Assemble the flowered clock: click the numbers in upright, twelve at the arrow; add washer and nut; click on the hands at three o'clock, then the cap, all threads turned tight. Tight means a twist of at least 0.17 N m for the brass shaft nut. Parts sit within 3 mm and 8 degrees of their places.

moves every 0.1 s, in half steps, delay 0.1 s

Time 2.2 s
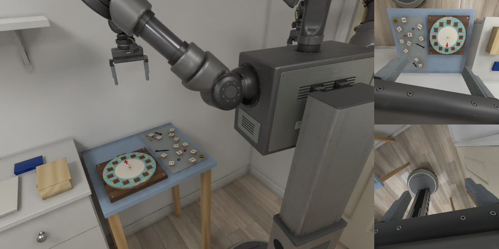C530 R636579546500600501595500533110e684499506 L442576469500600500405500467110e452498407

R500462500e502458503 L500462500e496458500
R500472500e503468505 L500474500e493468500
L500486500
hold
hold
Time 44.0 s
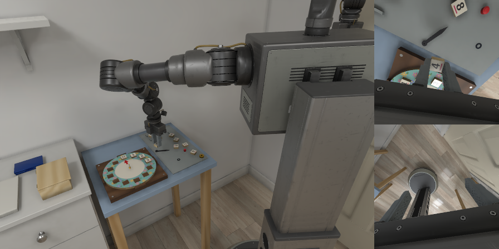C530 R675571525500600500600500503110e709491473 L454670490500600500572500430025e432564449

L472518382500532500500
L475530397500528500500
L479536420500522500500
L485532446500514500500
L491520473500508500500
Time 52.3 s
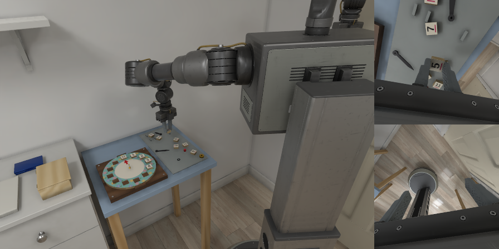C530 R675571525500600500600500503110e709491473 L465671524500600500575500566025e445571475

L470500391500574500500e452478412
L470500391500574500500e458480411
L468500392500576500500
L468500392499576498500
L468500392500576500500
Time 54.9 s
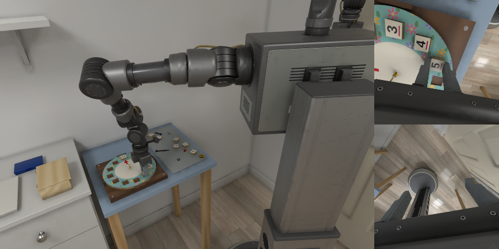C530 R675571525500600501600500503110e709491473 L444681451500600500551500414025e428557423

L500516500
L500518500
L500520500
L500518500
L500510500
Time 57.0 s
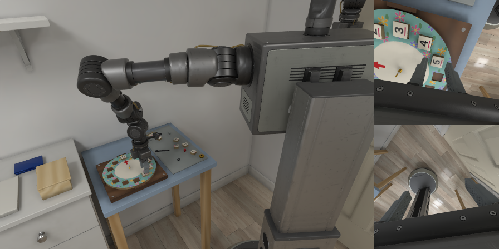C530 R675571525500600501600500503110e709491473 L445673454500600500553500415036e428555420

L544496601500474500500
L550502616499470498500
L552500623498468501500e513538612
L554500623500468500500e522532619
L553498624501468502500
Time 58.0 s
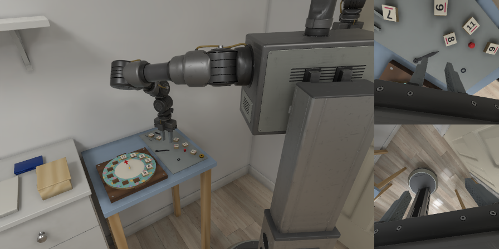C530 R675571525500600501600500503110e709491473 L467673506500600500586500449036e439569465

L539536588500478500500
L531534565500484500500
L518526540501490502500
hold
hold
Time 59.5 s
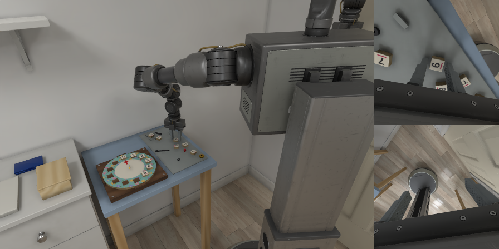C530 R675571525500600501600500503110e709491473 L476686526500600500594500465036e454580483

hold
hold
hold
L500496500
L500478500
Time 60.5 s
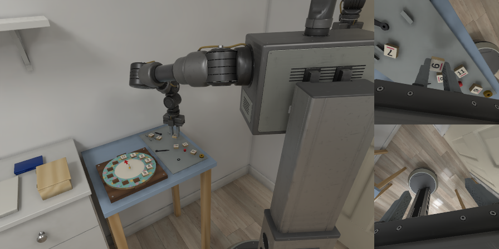C530 R675571525500600500600500503110e709491473 L475677523500600500593500463025e449574479

L448472394499524498500
L443488385499526498500
L441498381500528500500
L442500383500528500500
L444502382500528500500
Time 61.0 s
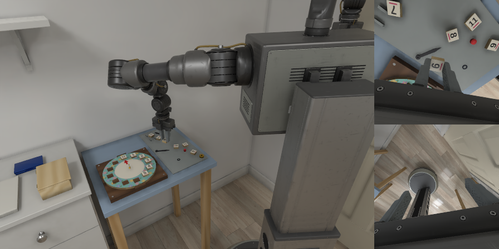C530 R675571525500600500600500503110e709491473 L463670499500600500584500445025e435566457

L444500382500528500500
L441500381500528500500
L441500381500526500500
L442500383499526498500
L442504383500526500500
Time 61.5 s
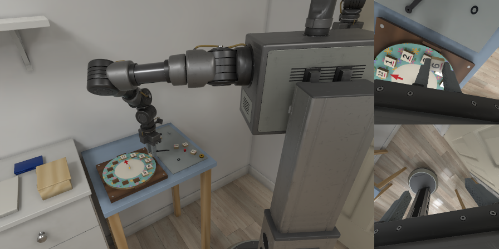C530 R675571525500600500600500503110e709491473 L449671470500600500569500427025e429559430

L445516391500526500500
Re502500499 L453530402500522500500e503482450
L464534426500518500500e503492473
L474532450500514500500e499500489
L485520474
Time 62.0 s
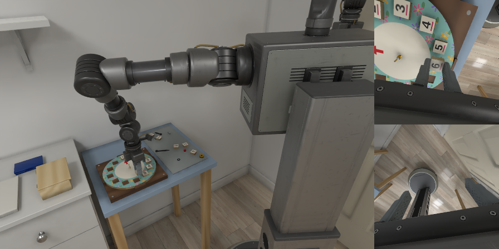C530 R675571525500600501600500503110e709491473 L437675446500600500554500416025e429552414

hold
hold
hold
hold
hold
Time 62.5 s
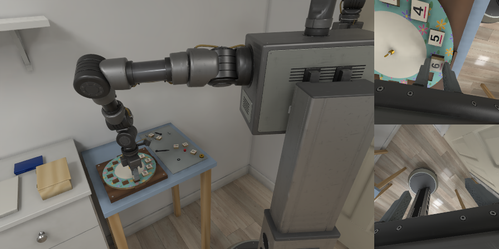C530 R675571525500600501600500503110e709491473 L435678442500600500551500414025e429553414

L500504500
L502510499
L502512499
L500510500
L500508500
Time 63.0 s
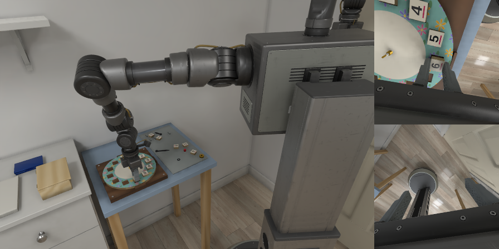C530 R675571525500600501600500503110e709491473 L435679442500600500551500414025e429553415

L500510500
L500512500
L500514500
L500514500
L502518499
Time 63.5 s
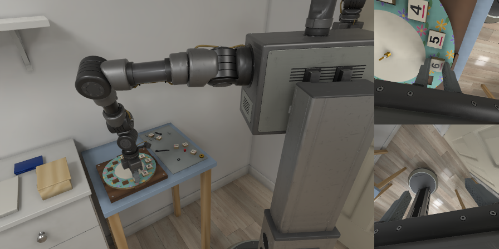C530 R675571525500600501600500503110e709491473 L435681442500600500551500414025e429555417

L500518500500500500500
L500516500
L500510500
L499502498
hold
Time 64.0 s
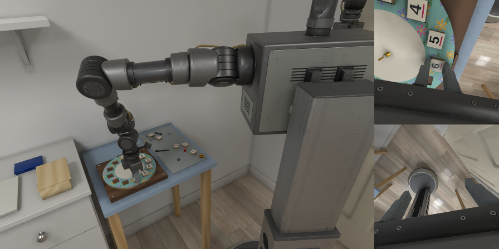C530 R675571525500600501600500503110e709491473 L435682442499600500551501414025e428555417

L499500498
hold
hold
L500500500
L500500500499500498511
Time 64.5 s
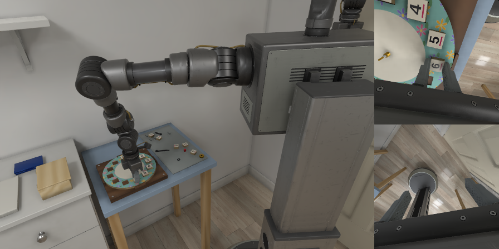C530 R675571525500600501600500503110e709491473 L435682442500600500551500414025e429555417

hold
L500500500500500500500
hold
L500490500
L500472500
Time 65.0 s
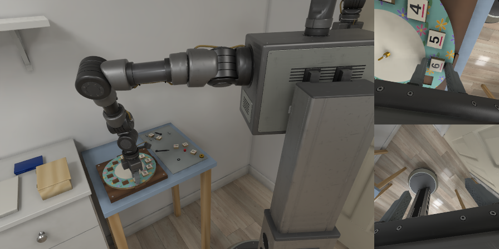C530 R675571525500600501600500503110e709491473 L435682442500600500551500414036e429555417

L502456508500494500500
L504450523500484500500
L509460548500468500500
L512480574500452500500
L516496592500440500500
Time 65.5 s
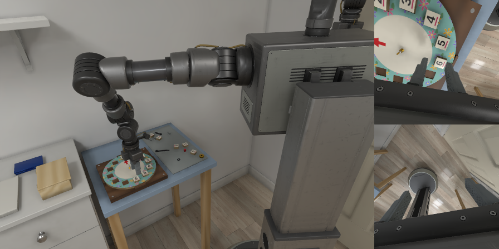C530 R675571525500600501600500503110e709491473 L436672448500600500563500422036e429551412

L519502606500430500500
L520500611500426500500
L521500613500424500500
L520500611500424500500
L522500612500424500500
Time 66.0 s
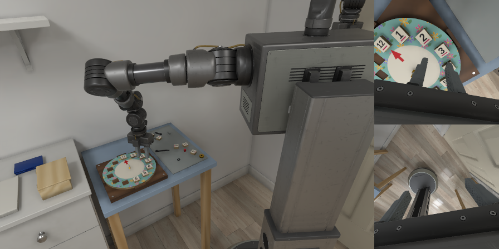C530 R675571525500600501600500503110e709491473 L440672473500600500595500469036e428559428

L521500613500424500500
L519500614500424500500
L518500612500424500500e528526597
L520498611500424500500e532520597
L520504611500424500500
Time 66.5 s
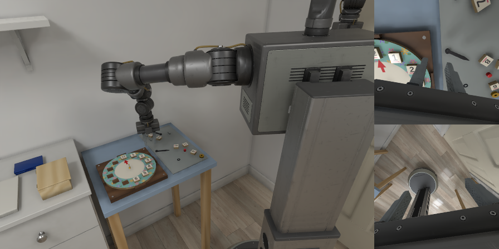C530 R675571525500600501600500503110e709491473 L445672500500600500595500532036e433566450

L521512610500426500500
L519524606501430502500
L517532598501434502500
L513538580501444502500
L510536559500458500500
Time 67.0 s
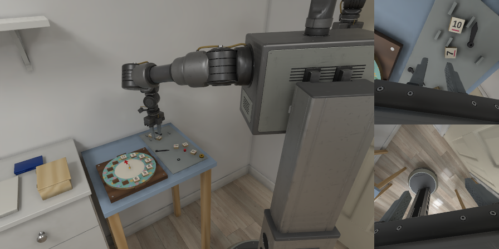C530 R675571525500600501600500503110e709491473 L449677526500600500561500580036e444574473

L506526535500476500500
hold
L502502503501496502500
hold
L499500498
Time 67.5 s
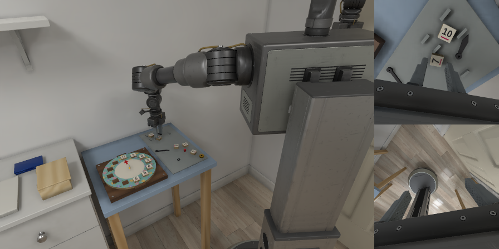C530 R675571525500600501600500503110e709491473 L451681532500600500547500588036e451579481

hold
hold
hold
L498500501
hold
hold
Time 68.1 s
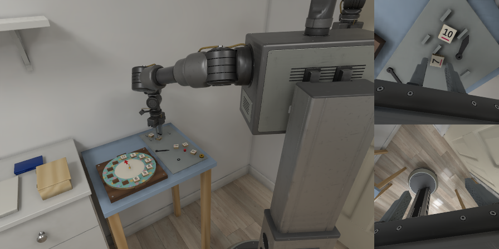C530 R675571525500600501600500503110e709491473 L450681532500600500547500588036e451579481

hold
L502510499
L502518499
L502522499
L500518500
L500516500
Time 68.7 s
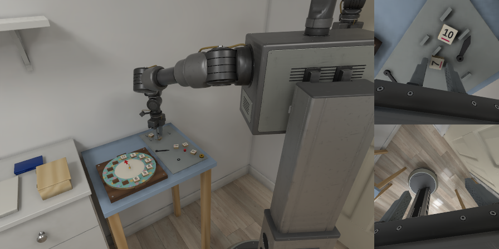C530 R675571525500600501600500503110e709491473 L451685532500600500547500588036e452581481

L500512500
hold
L500502500500500500464
hold
hold
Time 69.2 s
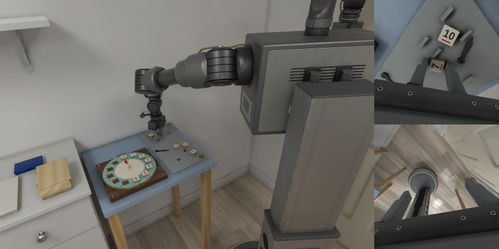C530 R675571525500600501600500503110e709491473 L451687532500600500547500588036e454582482

hold
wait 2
L500496500
L500478500
L499458498500502500500
L495442482500512500500
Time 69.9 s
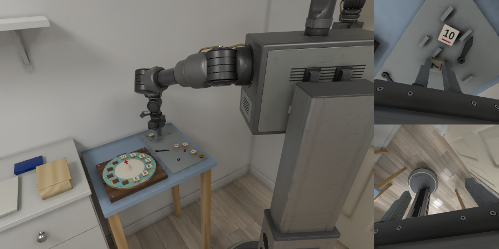C530 R675571525500600500600500503110e709491473 L451685532500600500547500588025e453582482

L490440462500524500500
L482442437500540500500
L476452414499554498500
L468470396499566498500
L468488387499572498500
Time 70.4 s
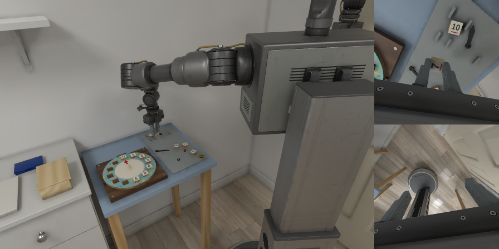C530 R675571525500600500600500503110e709491473 L448672522499600500567500574025e442571470

L467498385500574500500
L466502384500574500500
L467500385500574500500
L467500385499574498500
L466500384499576498500
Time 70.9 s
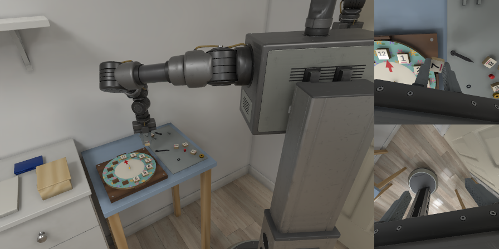C530 R675571525500600500600500503110e709491473 L440671494500600500598500522025e431564446

L466500384500576500500
L467500385500576500500
L467500385500576500500
L466500384500576500500
Re502500499 L467502385500574500500e504466422
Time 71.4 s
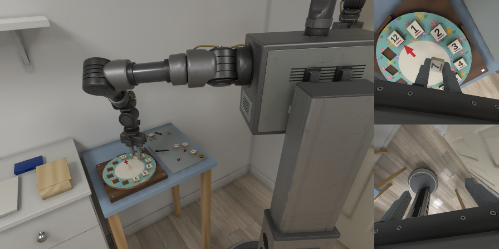C530 R675571525500600500600500503110e709491473 L432671467500600500592500460025e428556424

L469516393500570500500
L473530405500562500500
L478536425500550500500
L486532451500534500500
L492520474500518500500
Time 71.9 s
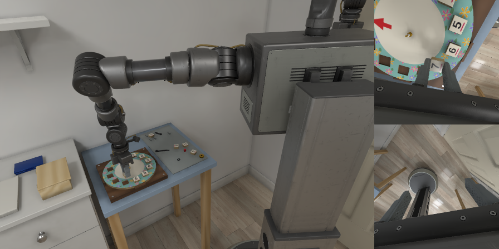C530 R675571525500600501600500503110e710491473 L425675442500600500558500418025e429551412

hold
L499500498500502500500
hold
hold
L501504502
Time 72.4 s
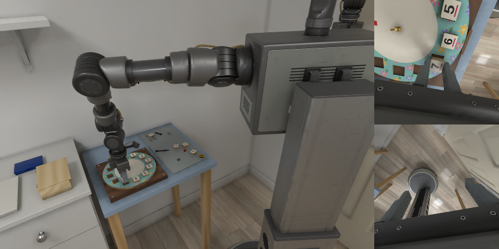C530 R675571525500600501600500503110e709491473 L424678439500600500551500414025e429551413

L504510502
L503512501
L500510500
L500508500
L500510500
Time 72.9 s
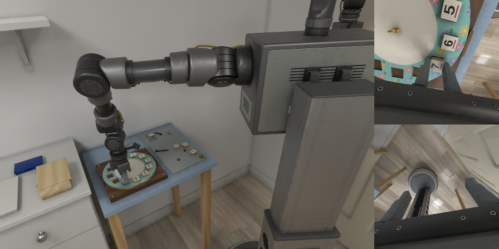C530 R675571525500600500600500503110e709491473 L424680439500600500551500414025e429553415

L500512500
L500514500
L500514500
L500518500
L500516500
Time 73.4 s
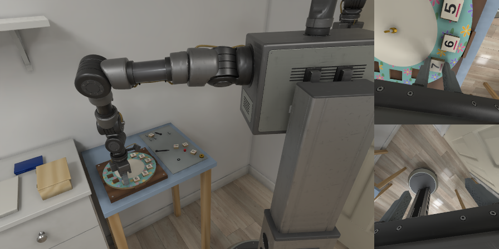C530 R675571525500600501600500503110e709491473 L424682439500600500551500414025e429554416

hold
L500508500
L499502498
L499500498
hold
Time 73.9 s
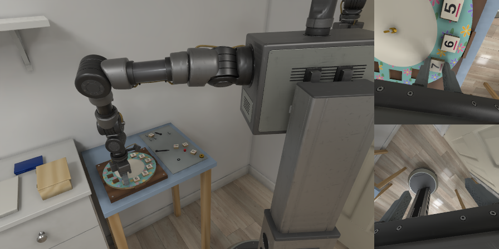C530 R675571525500600500600500503110e710491473 L424682439500600500551500414025e429554416

hold
hold
hold
hold
hold
hold
